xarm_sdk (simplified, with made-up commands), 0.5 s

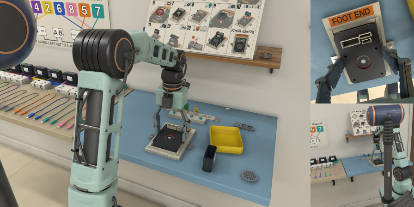R 473 124 42, -1 -1 -100, 24 -97 1, 93. Base. Camera -148 -317 578, 68 56 -48, 63 -77 -1
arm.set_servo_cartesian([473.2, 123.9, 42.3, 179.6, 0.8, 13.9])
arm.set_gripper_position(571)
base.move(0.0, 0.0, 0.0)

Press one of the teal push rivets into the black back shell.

arm.set_servo_cartesian([475.1, 125.0, 52.8, 179.6, 0.4, 13.9])
arm.set_gripper_position(665)
base.move(-0.1, -0.1, 0.0)
